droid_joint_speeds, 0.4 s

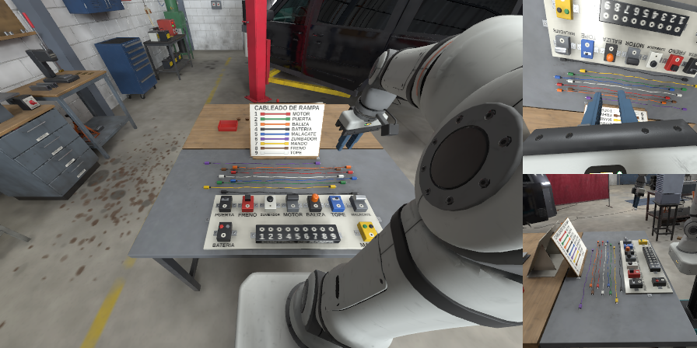R joints 19 -6 109 6 67 -36, 448 -113 1231, 20 4 -98, -24 97 -1, 24. Torso joints 528. Base. Head 0 46. Camera 3 150 1561, 70 0 -72, 0 -100 0

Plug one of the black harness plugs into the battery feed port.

[-0.18, 0.88, -0.41, -0.93, 0.29, -0.62, 0.78, 0.000, 0.000, 0.000, 0.000, 0.00, 0.00]
